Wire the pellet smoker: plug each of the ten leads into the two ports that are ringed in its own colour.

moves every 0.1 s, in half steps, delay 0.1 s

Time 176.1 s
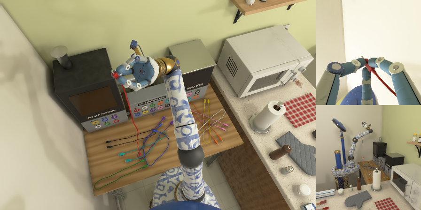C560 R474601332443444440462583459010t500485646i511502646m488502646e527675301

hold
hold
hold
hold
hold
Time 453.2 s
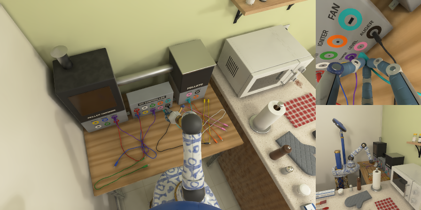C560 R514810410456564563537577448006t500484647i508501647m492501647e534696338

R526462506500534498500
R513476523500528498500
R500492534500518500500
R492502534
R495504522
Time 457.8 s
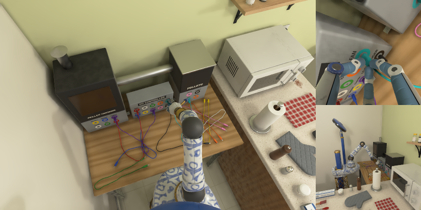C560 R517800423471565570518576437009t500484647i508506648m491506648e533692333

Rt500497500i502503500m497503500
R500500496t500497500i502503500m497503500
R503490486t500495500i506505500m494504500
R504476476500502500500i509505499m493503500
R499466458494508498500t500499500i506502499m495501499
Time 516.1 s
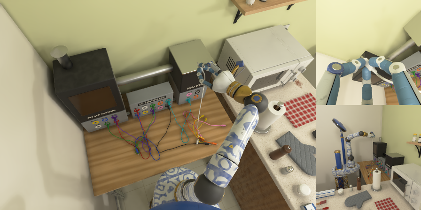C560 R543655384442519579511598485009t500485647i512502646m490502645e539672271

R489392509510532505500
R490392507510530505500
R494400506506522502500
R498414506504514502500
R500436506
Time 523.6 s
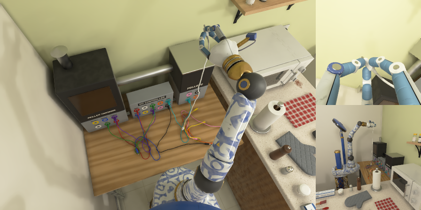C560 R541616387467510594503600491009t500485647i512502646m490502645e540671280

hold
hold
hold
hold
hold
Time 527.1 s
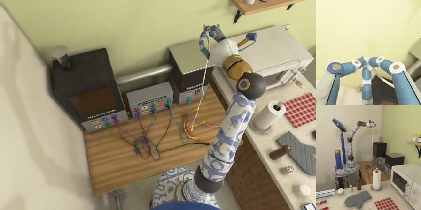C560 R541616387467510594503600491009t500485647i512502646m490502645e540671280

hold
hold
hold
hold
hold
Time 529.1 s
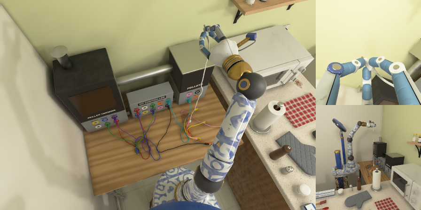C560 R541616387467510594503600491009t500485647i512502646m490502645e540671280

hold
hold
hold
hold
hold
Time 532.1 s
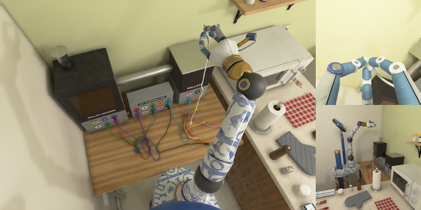C560 R541616387467510594503600491009t500485647i512502646m490502645e540671280

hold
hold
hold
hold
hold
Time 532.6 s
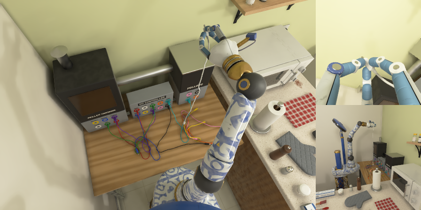C560 R541616387467510594503600491009t500485647i512502646m490502645e540671280

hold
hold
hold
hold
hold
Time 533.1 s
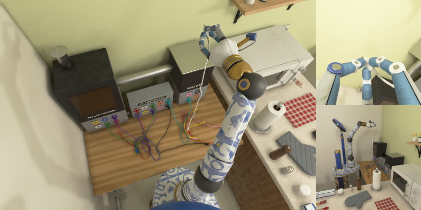C560 R541616387467510594503600491009t500485647i512502646m490502645e540671280

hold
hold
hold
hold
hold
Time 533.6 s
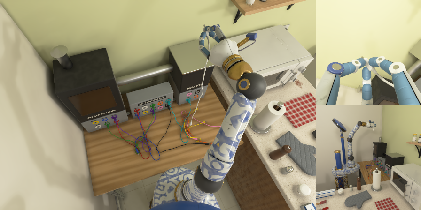C560 R541616387467510594503600491009t500485647i512502646m490502645e540671280

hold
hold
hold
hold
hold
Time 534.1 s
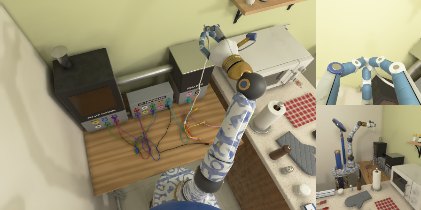C560 R541616387467510594503600491009t500485647i512502646m490502645e540671280

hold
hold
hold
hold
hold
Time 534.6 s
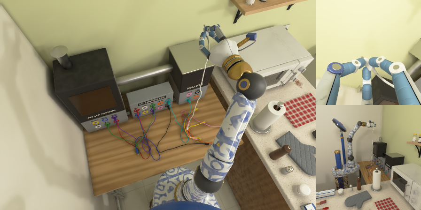C560 R541616387467510594503600491009t500485647i512502646m490502645e540671280

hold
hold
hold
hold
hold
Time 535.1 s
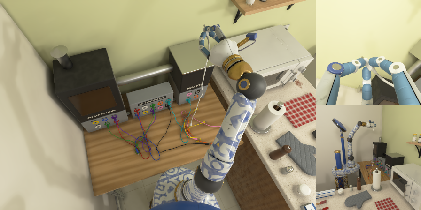C560 R541616387467510594503600491009t500485647i512502646m490502645e540671280

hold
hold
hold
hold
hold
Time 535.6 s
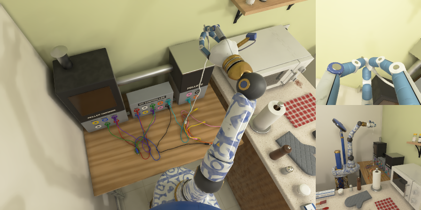C560 R541616387467510594503600491009t500485647i512502646m490502645e540671280

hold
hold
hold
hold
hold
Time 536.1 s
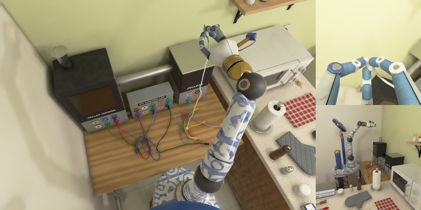C560 R541616387467510594503600491009t500485647i512502646m490502645e540671280

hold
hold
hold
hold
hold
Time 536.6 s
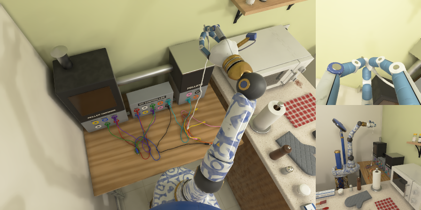C560 R541616387467510594503600491009t500485647i512502646m490502645e540671280

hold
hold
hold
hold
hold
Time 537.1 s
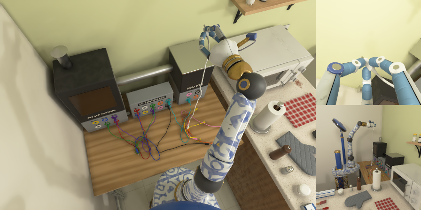C560 R541616387467510594503600491009t500485647i512502646m490502645e540671280

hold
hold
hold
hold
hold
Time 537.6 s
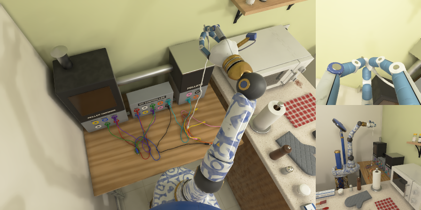C560 R541616387467510594503600491009t500485647i512502646m490502645e540671280

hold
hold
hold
R500498500
hold
R498502498
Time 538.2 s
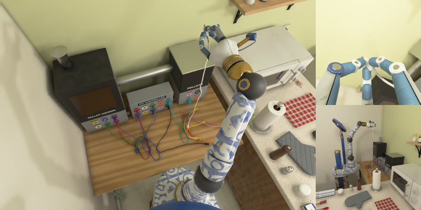C560 R541616387467510594503600491009t500485647i512502646m490502645e540671280

R497506492498498500500
R493512486496498498500
R491518479494498498500
R486522473492496497500
R482528467490494495500
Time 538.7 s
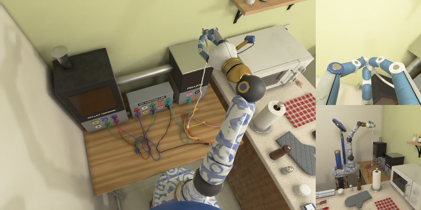C560 R540619384466512593504599488009t500485647i512502646m490502645e539671277

R481536461488492495500
R477540454486492495500e493504455
R473546448484490493500
R472552442485486491500
R466558438485482491500
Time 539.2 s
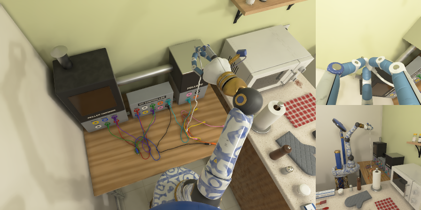C560 R534629373460523589509597479009t500485647i512502646m490502645e536672266

R458564433483480491500
R448570433483478491500
R434576438483474489500e504516444
R420580443483468487500e515516451
R407582450485466487500
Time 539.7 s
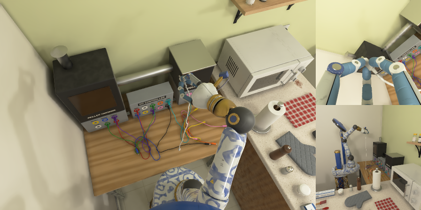C560 R520647356447538576522592469009t500485647i512502646m490502645e534676250

R392584459487464487500
R382582468489462487500
R381580478489460487500
R379578486491460489500
R374578490495462490500
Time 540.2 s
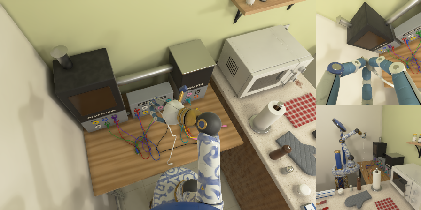C560 R491670345432553551543585470009t500485647i512502646m490502645e536678244

R376578492497462492500
R380582492499464492500
R382588494498466494500
R384594492498468494500
R388600491500472496500
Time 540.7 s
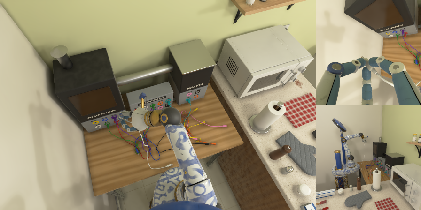C560 R459693342424561524559580485009t500485647i512502646m490502645e538674255

R396604491500476498500
R400610490500480498500
R404614492502484498500
R410616492502490500500
R418622497500494500500
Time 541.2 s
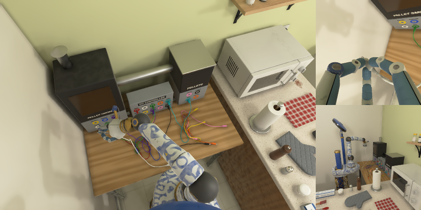C560 R431721338424564507564577498009t500485647i512502646m490502645e535671275

R424628503500500500500
R431632510502508500500
R441636516502516502500
R452640525500522502500
R464644536500530500500e467584662
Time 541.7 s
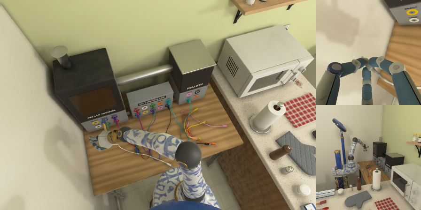C560 R412756338424564509564577498009t500485647i512502646m490502645e524676303

R473640544498540500500e465610662
R479634549498548502500e453620633
R481626551500552502500
R479614553500554502500
R478598557498556502500
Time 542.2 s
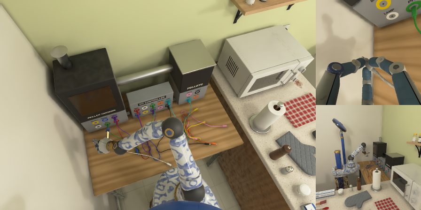C560 R404792349431565533560576475009t500485647i512502646m490502645e511702338

R480582561500556502500
R478568565500556502500e428580503
R477552569500556500500e430576493
R480540567498554500500
R482530559500548502500
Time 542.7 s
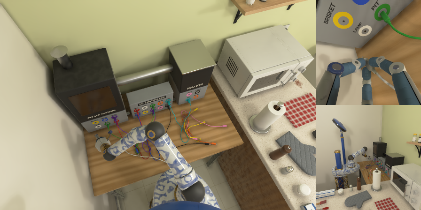C560 R398812365453564561540577450009t500485647i512502646m490502645e492724341

R485524549500540502500
R490518537500530500500
R496512524500520500500
R499504510
hold
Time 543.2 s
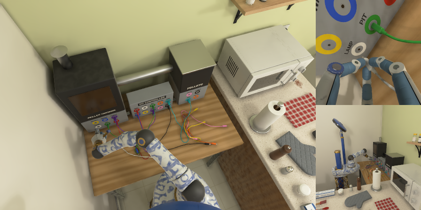C560 R395817376474565572522576439009t500485647i512502646m490502645e481735336

hold
hold
R499498514502504500500
R496498526502508500500
R494500524
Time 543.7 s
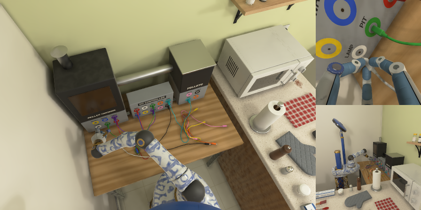C560 R395817378476564573520577439009t500485647i512502646m490502645e480736336

R495502516
R495502512
R493504508
R496504506
R498502504
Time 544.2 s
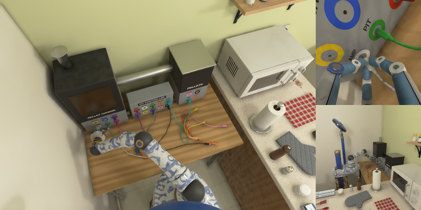C560 R393818382477564573519577439009t500485647i512503646m490502645e479739335

R498500506
R499498508
R501498510500494504500e515498515
R503498512500488506500
hold
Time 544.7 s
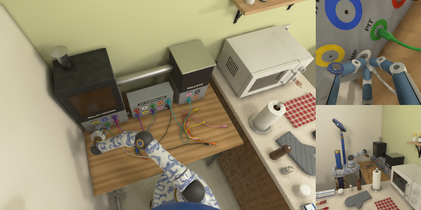C560 R393818382474564572520577439010t500485647i512504646m490503645e480739336

R499500510500498502500
R493500508502512496500
R490500505505524490500
R492502503503520490500
R498500506500506496500
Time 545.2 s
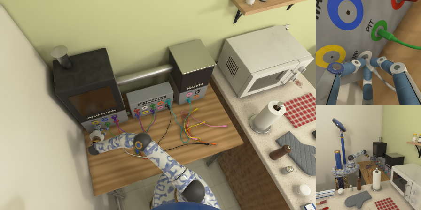C560 R392818383481564575518577439010t500485647i512505647m490504645e477741334

R503500510500492504500
R505500510499484508500
hold
R501500508500500500500
hold
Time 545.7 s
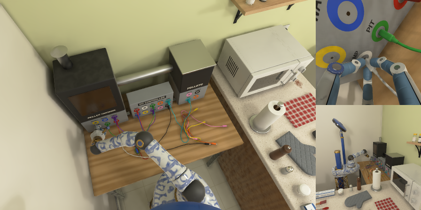C560 R392817383476564573520577439010t500485647i512505646m490504645e479739336

hold
hold
hold
R502502504i486495493m514496493
R502502502i493498497m507499497
Ri500501500m500501500
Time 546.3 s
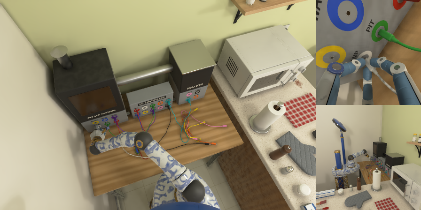C560 R392818383477564573519577439010t500485647i512505646m490503645e479740335

R502500502t500499500i501501500m499501500
R505500492500498500500t500498500i501501500m499501500
R507498480500496500500t500497500i501501500m499501500
R508496476498496500500t500496500i502502500m498502500
R505494480498496500500t500498500e510490507
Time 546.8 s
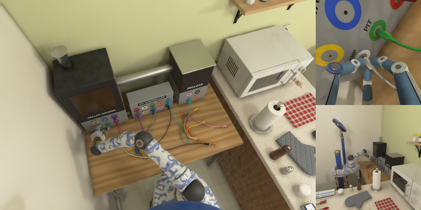C560 R393818381476564573520577440015t500483647i515506647m488505646e479738336

R505496488i502502500m497503500
R502500496i501502500
Rm498503501
hold
Rt500503500i496499500m502500501
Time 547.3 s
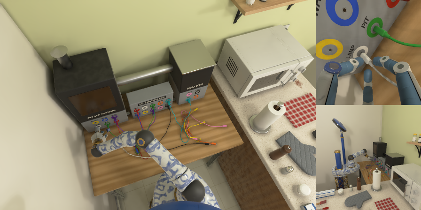C560 R394817378474564572521577439021t500481647i517509647m485508646e481737337

Rt500505500i495498500m504498500
Rt500505500i495497500m505497500
Rt500505500i495497500m505497500
Rt500505500i495497500m505497500
Rt500505500i494497500m505497500
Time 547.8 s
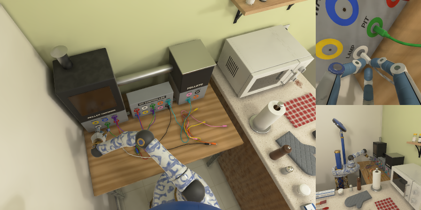C560 R394817378474564572521577439010t500486647i511506647m489506647e481737336

Rt500505500i494497499m505497500
Rt500505500i495497499m505497500
Rt500505498i493496496m507496496
Rt500511494i485492491m514492491
R500500502t500504497i493496496m506497496
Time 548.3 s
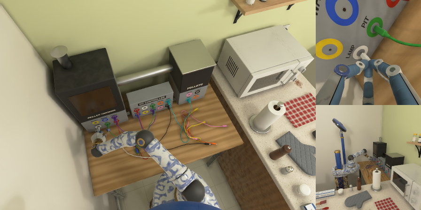C560 R394817378474564572521577439000t500492647i507504648m493504648e481737336

Rt500503498
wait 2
R498500504
R498500506
R497498510
R497498512
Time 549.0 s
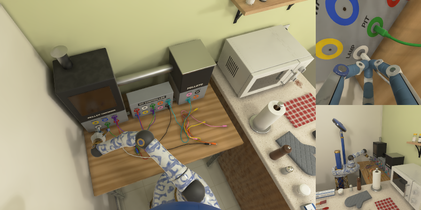C560 R394817379474565572521576439000t500493646i506504648m493504648e480737336

R497496514
R495496518
R495496520
R497498520
R497500522t500518489i475480479m528483479
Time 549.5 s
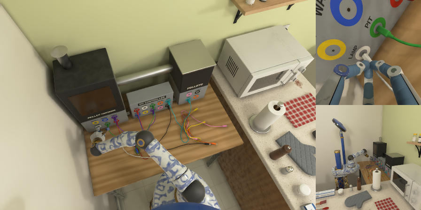C560 R393816379474565572522576439001t500494646i505508648m492506648e480737336

Rt500531475i461471454m543475453
Rt500533469i457469442m547473440
Rt500526477i460472452m544475450
Rt500519484i465475462m540478461
Rt500513490i472477472m535483470
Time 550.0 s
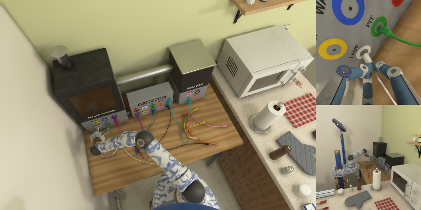C560 R392816379474565571522576438000t500502641i503509647m490503648e480737336

Rt500507494i478481481m529486479
R503502520t500504495i480486484m525488482
R505500508t500497498i489491490m517493488
R510498499t500486503i503500498m502501496
R508498499t500480504i513506501m493507499
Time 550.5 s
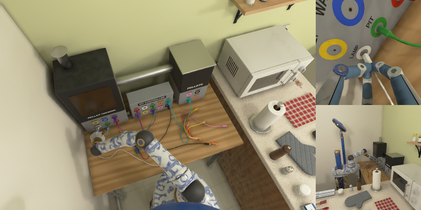C560 R393816379474565571522576439000t500498641i503508646m490502647e481736336

R504500500t500483505i513506502m492509500
R500502498i511502502
R500506496m497502501
R500506496t500500501i502498500
R500506498
